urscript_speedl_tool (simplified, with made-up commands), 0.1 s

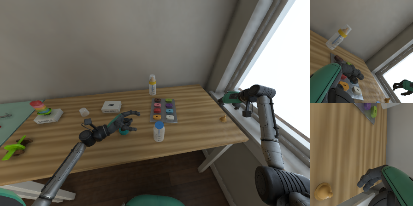R 455 448 455, 51 82 27, -72 23 66, 53, tips 15 13 124, 23 81 125, 6 81 125, -10 40 66, -22 39 60. L -99 422 327, 100 7 -5, -5 1 -100, 80, tips 15 1 125, 24 -94 126, 6 -94 125, -10 -40 66, -22 -39 60. Base. Head 4 38. Camera 573, 0 67 74, 100 1 0

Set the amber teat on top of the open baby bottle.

right: speedl(in_tool([0.110, 0.005, 0.109, -0.42, 0.47, 0.45]), a=5)
right: rq_move(113)
right: set_thumb([0.000, 0.000, 0.000])
right: set_index([0.000, 0.000, 0.000])
right: set_middle([0.000, 0.000, 0.000])
right: set_ring([0.000, 0.000, 0.000])
right: set_little([0.000, 0.000, 0.000])
left: speedl(in_tool([0.000, 0.000, 0.000, 0.00, 0.00, 0.00]), a=5)
left: rq_move(43)
left: set_thumb([0.000, 0.000, 0.000])
left: set_index([0.000, 0.000, 0.000])
left: set_middle([0.000, 0.000, 0.000])
left: set_ring([0.000, 0.000, 0.000])
left: set_little([0.000, 0.000, 0.000])
set_base([0.000, 0.000, 0.00])
set_head([0.00, 0.00])
